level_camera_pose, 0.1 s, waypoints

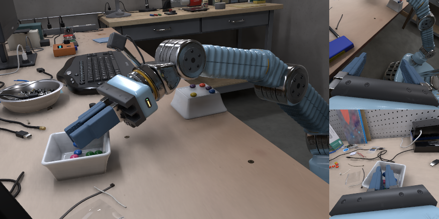R -145 212 414, -74 34 -58, -62 0 79, 13. L 330 222 261, -50 59 63, 73 -9 67, 94. Camera 1165, -2 39 92, 100 6 0
R464553354426534442438500579013 L582555315450559563573491567094

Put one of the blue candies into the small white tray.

R463555353426534442438500579020 L583555315450559563574491567094
